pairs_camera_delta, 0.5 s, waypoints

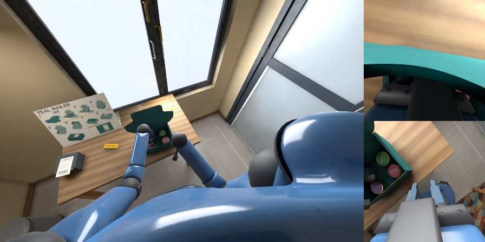R -5 146 780, 4 25 97, 99 9 -6, 32. L -253 135 932, -11 36 93, 92 -32 23, 56. Base. Camera 862, 0 -57 -82

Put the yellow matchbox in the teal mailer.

R: position x=-1 y=+0 z=+0 rotation rx=-0.4 ry=+0.1 rz=+0.2 | L: position x=+0 y=-2 z=-3 rotation rx=+0.1 ry=+0.4 rz=+0.2 grip=+15 | base forward=+0 left=+0 turn_left=+0.0
